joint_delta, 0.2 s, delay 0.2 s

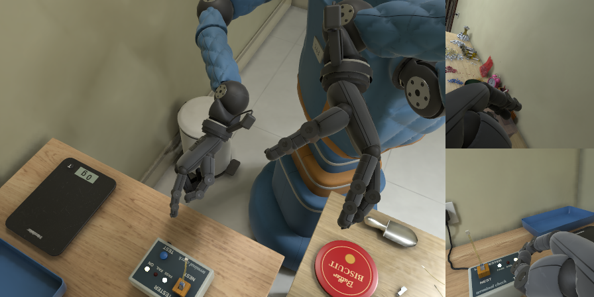R joints 85 -5 -88 81 -151 52 -66, 541 258 132, 2 70 -72, 100 5 8, 0, tips 35 77 95, 30 110 121, 6 40 65, -13 37 59. L joints 4 138 30 136 -96 104 20, 429 408 401, 81 36 -47, 46 -88 12, 96, tips 17 13 122, 29 -106 123, 6 -107 125, -18 -107 121. Torso joints 284. Camera 594 590 786, -16 -56 -81, -96 28 0

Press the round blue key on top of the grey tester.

R526541494588511538532500t501500500i500500500m500500501r500500500 L499500499500499500500500
